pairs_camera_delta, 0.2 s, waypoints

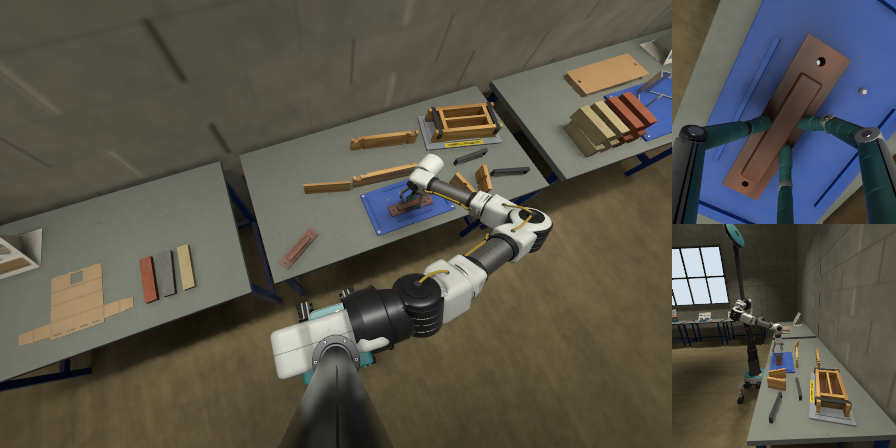R 342 -99 1233, 3 35 94, -34 -88 34, 31, tips 0 -22 202, 19 12 203, -17 12 203. Base. Camera 1155, -1 -36 -93

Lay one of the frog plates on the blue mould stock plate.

position x=+0 y=+0 z=+0 rotation rx=+0.1 ry=+0.1 rz=+0.0 grip=-16 thumb thumb_x=+0 thumb_y=+10 thumb_z=-2 index index_x=+2 index_y=-6 index_z=+0 middle middle_x=-1 middle_y=-6 middle_z=-1 | base forward=+0 left=+0 turn_left=+0.0
